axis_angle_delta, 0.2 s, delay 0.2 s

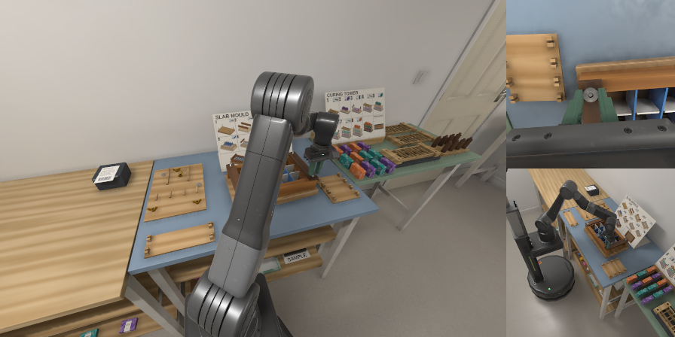R 443 -441 979, 0 0 -100, -6 100 0, 22. Base. Camera -86 -25 1490, 76 -20 -62, -26 -97 0

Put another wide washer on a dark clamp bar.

position: 0.1 0.0 -1.1; rotation: -0.61 -0.78 0.13 0.1; gripper: 2.0
base: 0.0 0.0 0.0
